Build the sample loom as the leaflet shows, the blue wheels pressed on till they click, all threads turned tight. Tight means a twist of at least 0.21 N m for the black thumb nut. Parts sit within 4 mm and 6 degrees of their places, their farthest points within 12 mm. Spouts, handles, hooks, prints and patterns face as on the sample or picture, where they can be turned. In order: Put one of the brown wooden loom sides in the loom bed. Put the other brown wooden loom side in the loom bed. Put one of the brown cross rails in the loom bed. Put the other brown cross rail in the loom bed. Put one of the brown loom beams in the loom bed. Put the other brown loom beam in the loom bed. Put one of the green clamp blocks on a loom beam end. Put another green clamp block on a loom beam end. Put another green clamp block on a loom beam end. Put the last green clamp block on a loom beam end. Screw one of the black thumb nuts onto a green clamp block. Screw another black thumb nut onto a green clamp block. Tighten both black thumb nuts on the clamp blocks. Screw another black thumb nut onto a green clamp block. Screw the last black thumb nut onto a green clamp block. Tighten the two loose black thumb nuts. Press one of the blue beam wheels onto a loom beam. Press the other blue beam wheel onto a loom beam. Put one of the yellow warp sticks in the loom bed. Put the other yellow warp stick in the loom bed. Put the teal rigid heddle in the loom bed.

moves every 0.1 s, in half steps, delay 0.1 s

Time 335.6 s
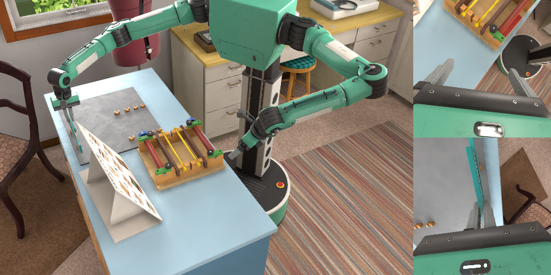C541 R344781614500600501411500455007e395719692 L527761541457585530556500583110e637692552

R513386499e489452500
R519386495e493458497
R526388496e493460495
R540394493e495464496
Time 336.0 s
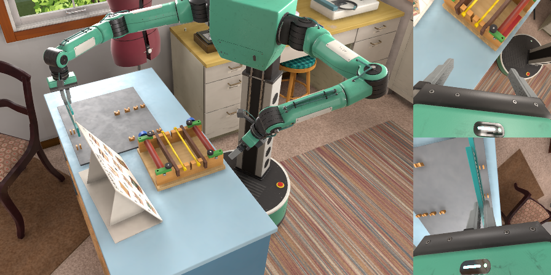C541 R347757613500600500411500455007e392709695 L527761541457585530556500583110e637692552

R555404489e497468497
R577430483
R594458479500502500500
R604490475
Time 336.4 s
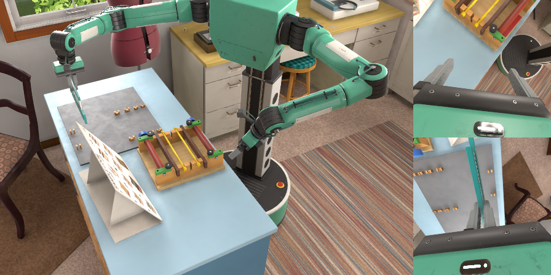C541 R360740610499600500411499455007e391703696 L527761541457585530556500583110e637692552

R609516475
R609528475501500498500
R609530475e506520481
R609528475e507518473
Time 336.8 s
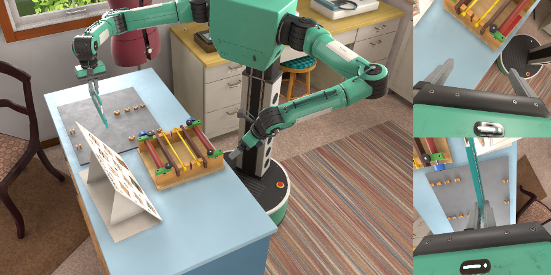C541 R383743604499600501410499456007e392706695 L527761541457585530556500583110e637692552

R608528477e509520469
R608528477500502500500e511522465
R609528475
R607528474
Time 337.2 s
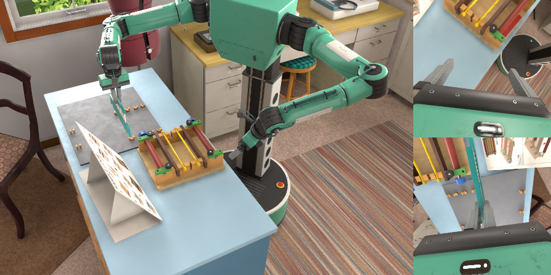C541 R406750599499600501410499457007e393710690 L527761541457585530556500583110e637692552

R606528476
R608528477
R606526476
R606526476499502497500e528522440
